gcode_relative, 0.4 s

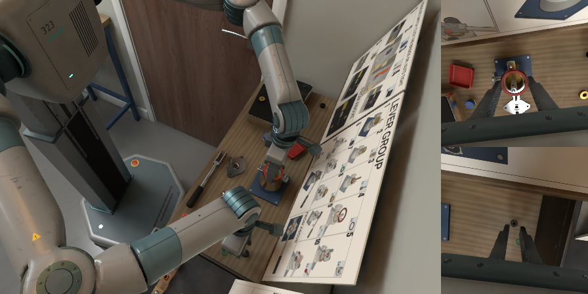R 662 -267 70, 12 -3 -99, -20 -98 0, 24. L 695 -21 112, 0 1 -100, -20 -98 -1, 63. Base. Camera 661 -497 903, -16 54 -83, 96 29 0

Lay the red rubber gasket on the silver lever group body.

T2 G91 G1 X0.5 Y0.4 Z-8.0 A0.0 B0.0 C0.0 S59.1
